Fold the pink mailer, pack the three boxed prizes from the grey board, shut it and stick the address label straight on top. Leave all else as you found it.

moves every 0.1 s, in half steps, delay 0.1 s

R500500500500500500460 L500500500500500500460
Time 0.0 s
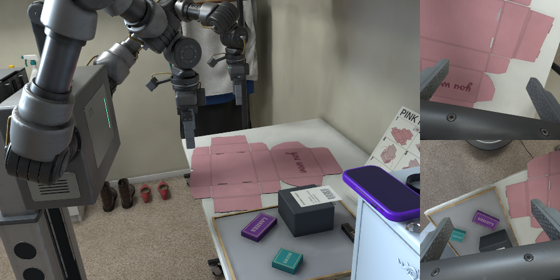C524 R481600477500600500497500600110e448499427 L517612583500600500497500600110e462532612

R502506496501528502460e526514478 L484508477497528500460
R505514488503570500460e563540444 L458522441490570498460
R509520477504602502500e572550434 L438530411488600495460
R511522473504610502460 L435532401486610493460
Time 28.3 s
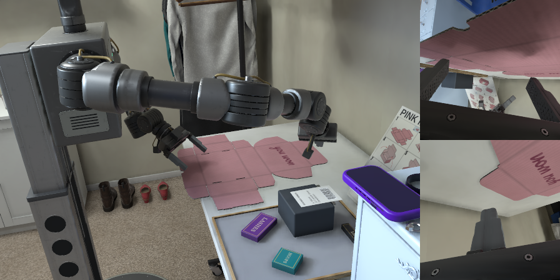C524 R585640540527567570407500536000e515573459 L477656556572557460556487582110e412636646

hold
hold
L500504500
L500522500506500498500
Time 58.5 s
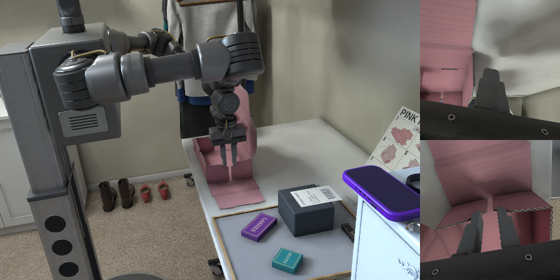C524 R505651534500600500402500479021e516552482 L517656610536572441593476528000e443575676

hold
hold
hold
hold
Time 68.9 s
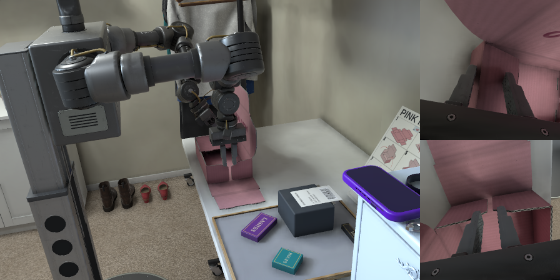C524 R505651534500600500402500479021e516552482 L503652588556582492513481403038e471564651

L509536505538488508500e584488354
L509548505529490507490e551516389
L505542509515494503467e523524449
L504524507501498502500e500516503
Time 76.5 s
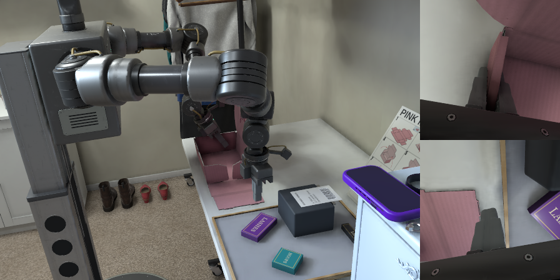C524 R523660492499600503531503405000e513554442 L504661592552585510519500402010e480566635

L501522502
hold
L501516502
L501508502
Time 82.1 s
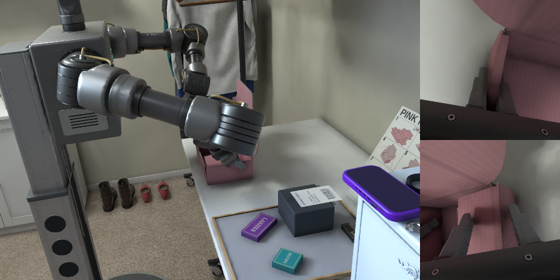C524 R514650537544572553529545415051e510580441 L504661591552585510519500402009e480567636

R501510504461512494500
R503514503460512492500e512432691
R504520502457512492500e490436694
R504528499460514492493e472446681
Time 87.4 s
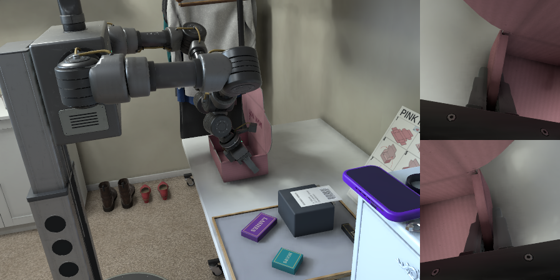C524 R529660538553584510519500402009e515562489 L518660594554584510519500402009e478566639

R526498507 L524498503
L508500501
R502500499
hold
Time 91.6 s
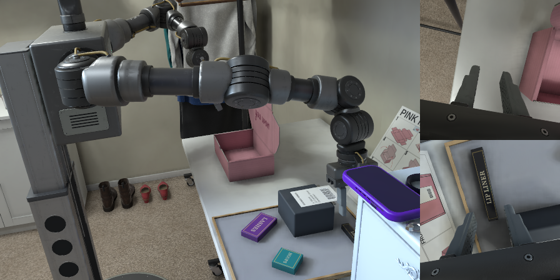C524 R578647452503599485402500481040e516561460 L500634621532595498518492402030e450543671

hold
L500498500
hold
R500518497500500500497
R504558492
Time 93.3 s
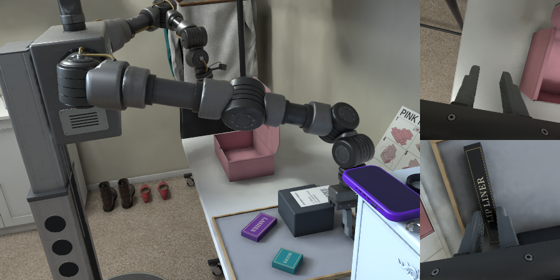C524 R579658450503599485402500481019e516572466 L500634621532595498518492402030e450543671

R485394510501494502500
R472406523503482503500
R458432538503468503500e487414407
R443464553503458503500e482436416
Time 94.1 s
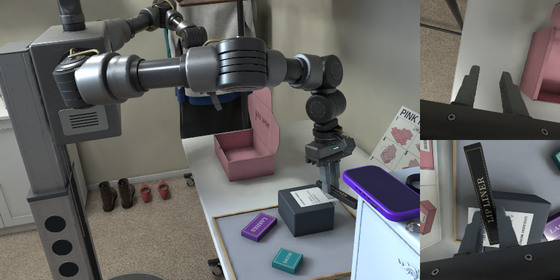C524 R563636466507599489419500441019e512544440 L500634621532595498518491402030e450543671

R404506588503430503500
R406506587503428500500
R406506587503428500500
R406506587502430499500
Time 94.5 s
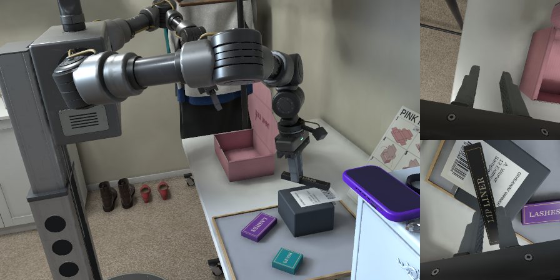C524 R545637484511599495456501410019e511542439 L500634621532595498518492402030e450543671

R407506588500430497500
R410508592500434497500e514494554
R415508595499440498500
R433510603499458498500
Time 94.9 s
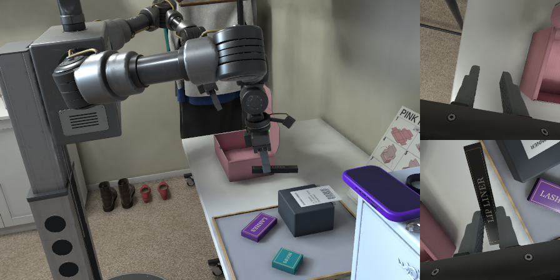C524 R527638502514599501502501400019e514541450 L500634621532595498518492402030e450543671

R448512612499474498500
R461512624500488500500
R469512628e502510629
R474508631e491508633
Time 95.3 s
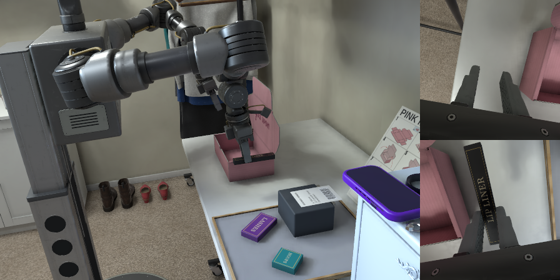C524 R517640525515599503519500402019e516544474 L500634621532595498518492402030e450543671

R477504631502500499500e483508626
R479502633e475510623
R480500629
R482500630
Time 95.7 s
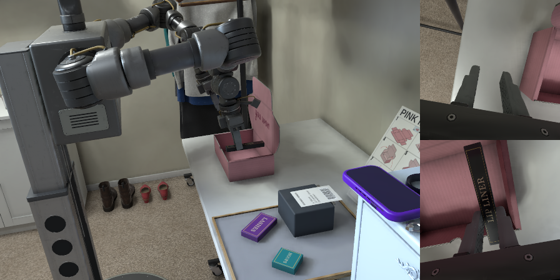C524 R513642551515599503519500402019e512546499 L500634621532595498518492402030e450543671

R482500630
R484508621
R485518604
R494544568
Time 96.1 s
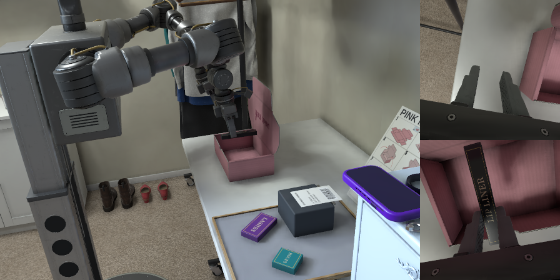C524 R510642576514599503519500402019e501550521 L499634621532595498518492402030e450543671

R503570531
R508586506
R509584498e494572505
R512564498e496566501
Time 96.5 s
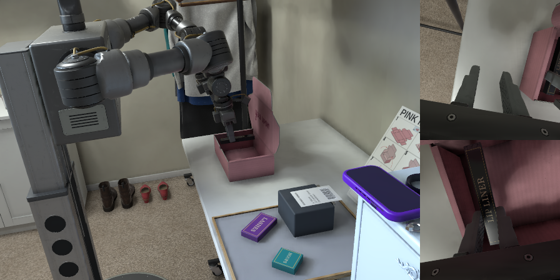C524 R510656583515599503519500402019e498562527 L500634621532595498518492402030e450543671

R513542500
R511520501
R506508500
hold
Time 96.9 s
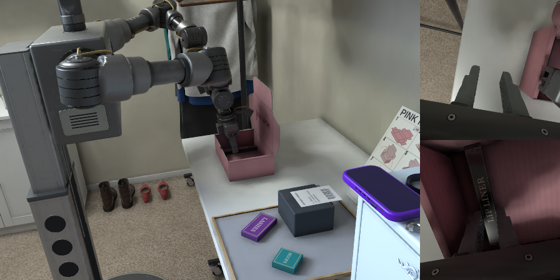C524 R512664583515599503519500402019e497568527 L500634621532595498518491402030e450543671

hold
hold
R500500500500500500512
hold
hold
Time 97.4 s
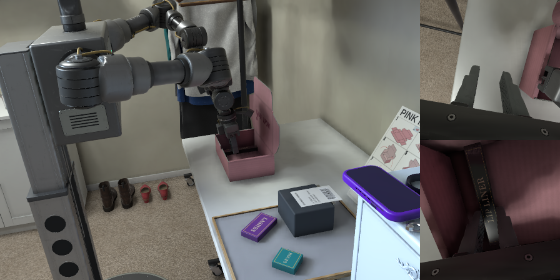C524 R512664583515599503519500402019e497568527 L500634621532595498518492402030e450543671

hold
R499486498
R496450498
R495414497
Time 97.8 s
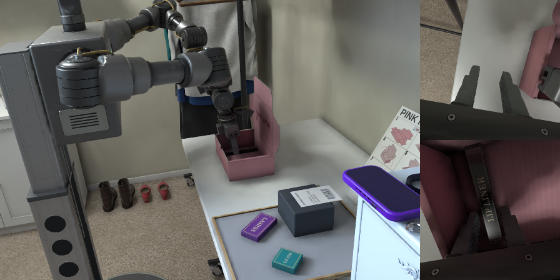C524 R512662583515599503519500402031e498565526 L500634621532595498518492402030e450543671

R490390498
R492396478499500498540
R506432432500500494540e541438434
R521470388501500492540e555448401
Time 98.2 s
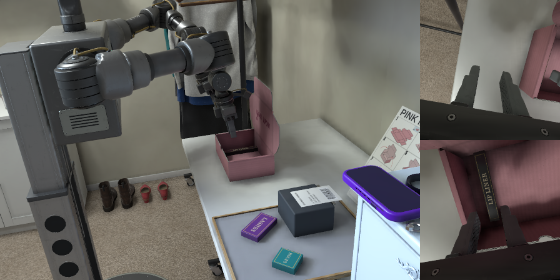C524 R510642580516599503519500402036e503552519 L499634621532595498518491402030e450543671

R530490362502500490529e557460384
R531492359502500490500e549468381
R529492363501500492500
R527490367501500492500
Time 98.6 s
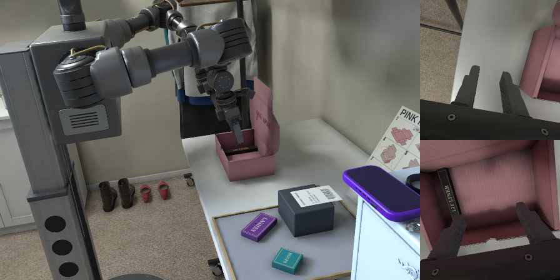C524 R516640554524597505519501402072e513545496 L500634621532595498518492402030e450543671

R529490366501500492500 L498500501
R533492365501500492500
R539494366500500494500
R540498370500498497500e498494364
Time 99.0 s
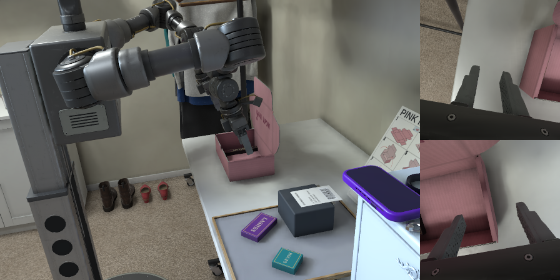C524 R522638528529595506519501402072e516543469 L499634621532595498518491402030e450543671

R531500372499490498500e487502354
R515500375498476501500e474514344
R497502372498462504500
R482502369498452504500
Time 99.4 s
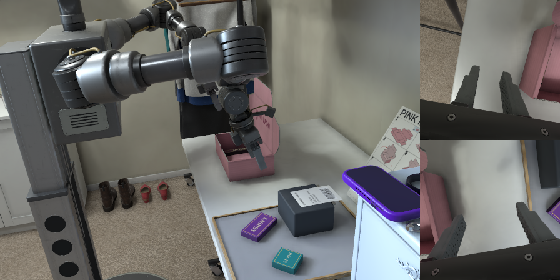C524 R527637502529595509530500405072e511545438 L500634621532595498518491402030e450543671

R475502367498446501500
R470500368500444500500
R470500371502444499500
R473514384503448497500e384524375
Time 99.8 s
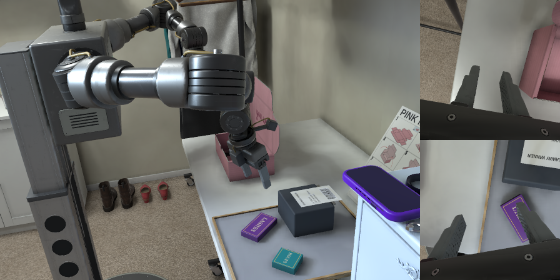C524 R522638476523596518562500422072e491549404 L500634621532595498518492402030e450543671

R484546419503462497500
R494564455502476499500
R500546482
hold
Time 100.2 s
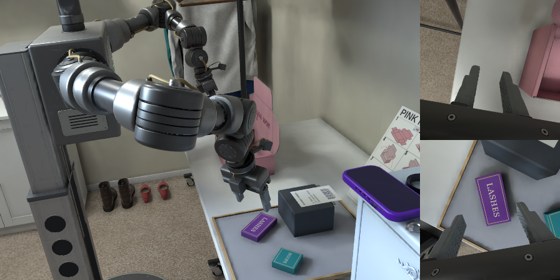C524 R518645462519595525578500438072e481554395 L499633621532595498518492402030e450543671

hold
hold
hold
hold
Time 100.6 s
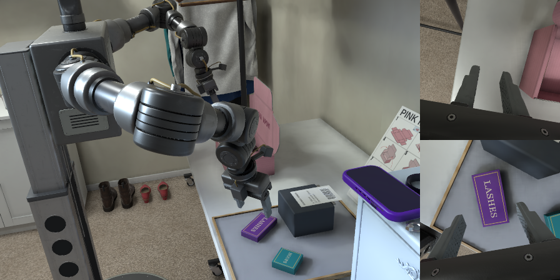C524 R518647461519595525579500439072e480555394 L499634621532595498518492402030e450543671

R510542512500502500497
R517580520
R518590521500502500500
R513566515
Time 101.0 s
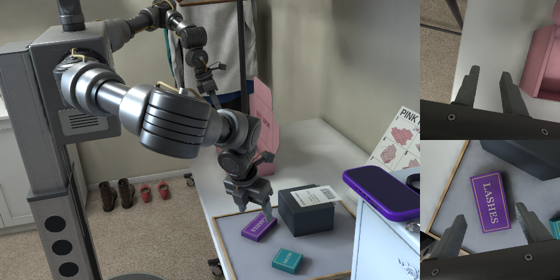C524 R520657464519595524578500438069e486561399 L499634621532595498518492402030e450543671

R506536508
R501512502500500500475
hold
hold
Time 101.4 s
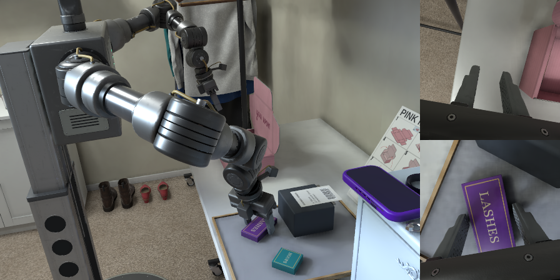C524 R522663465519595524578500438051e487563401 L499634621532595498518492402030e450543671

hold
R500494500
R497468497499500498493
R495436494499502498504e486464483
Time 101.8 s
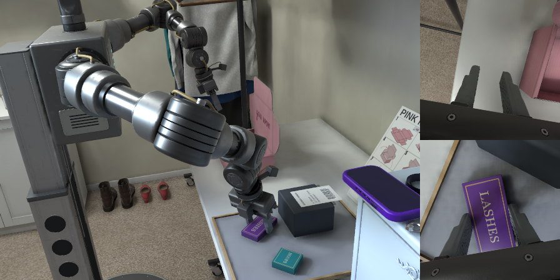C524 R522663465519595524578500438050e487562400 L500634621532595498518492402030e450543671

R493402495500502500500e479448478 Le500498500
R494388502501504502500e481442484
R501400526498512501500
R506426557497526503500
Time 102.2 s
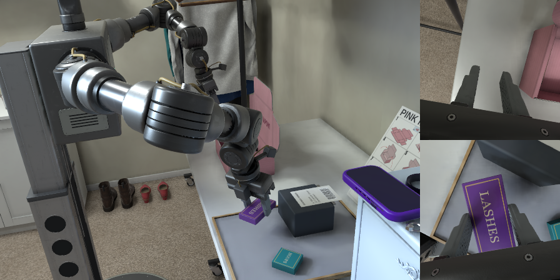C524 R521644465520595524576500436050e484552397 L499634621532595498518492402030e450543671

R513464593497542503500
R517490619497554503500
R517506635498560501500e613480669
R516506638500560500500e596482683
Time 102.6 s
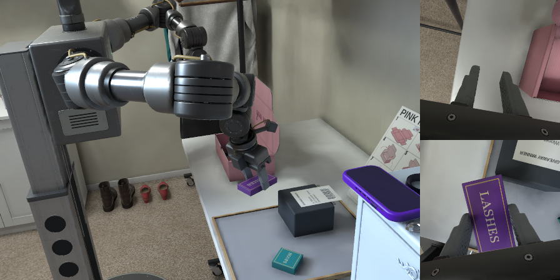C524 R523637480524596517558500419050e498547413 L499634621532595498518492402030e450543671

R510508636500552497500e574486684
R501508635502544496500e552496683
R490512634502528496500e534506670
R480514635502514499500e516508659
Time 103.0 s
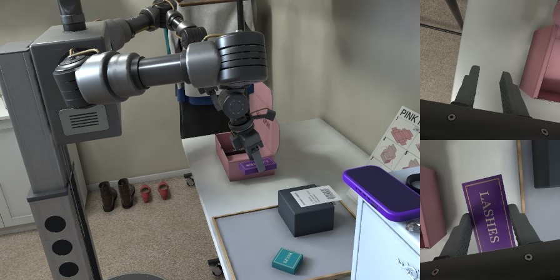C524 R525639511530595507523500403050e516545458 L500634621532595498518492402030e451543671

R475514636
R477508637500502500500
R478502636
R480502637502500499500
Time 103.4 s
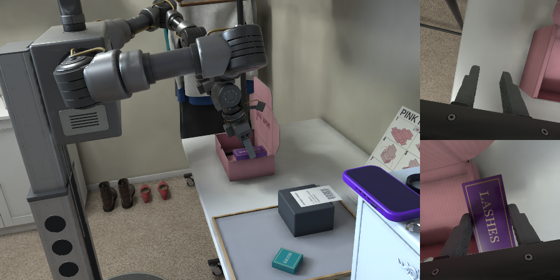C524 R522641535530595505519500402050e516547480 L500634621532595498518492402030e450543671

R481502636
R485506628
R492530596
R499558558
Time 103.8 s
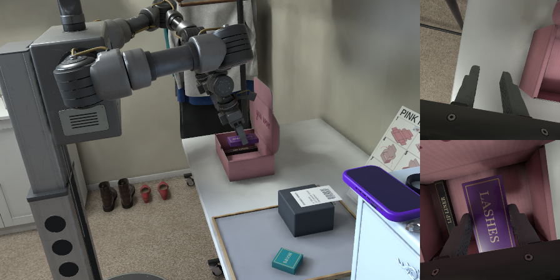C524 R518642565530595506519500402050e508552509 L499634621532595498518492402030e450543671

R504580523e486554530 Le500498500
R507588505
R505578496
R502556496
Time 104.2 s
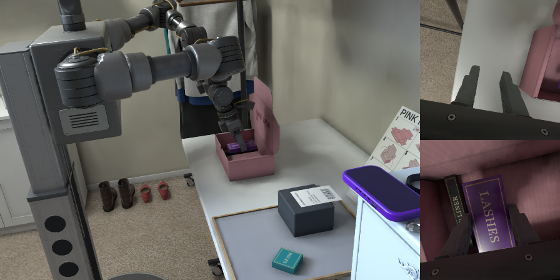C524 R519658570530595506519500402050e505563514 L500634621532595498518492402030e450543671

R500530497
hold
hold
hold
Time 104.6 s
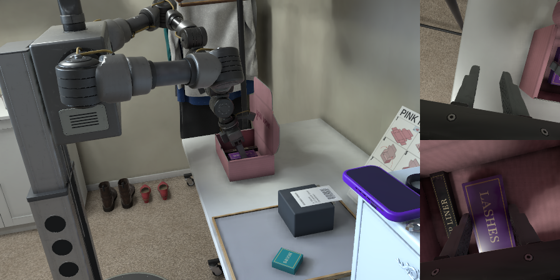C524 R519664570530595506519500402050e505566514 L499634621532595498518492402030e450543671

hold
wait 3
R499498498500500500512
hold
hold
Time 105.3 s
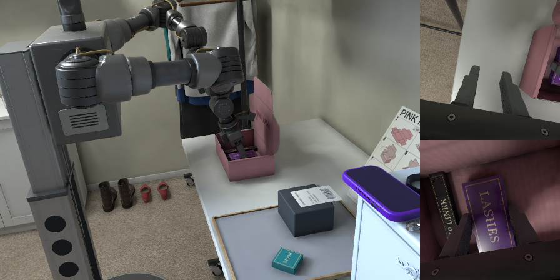C524 R519663570530595506519500402050e505566514 L499634621532595498518492402030e450543671

hold
hold
hold
R499480498
R493444498
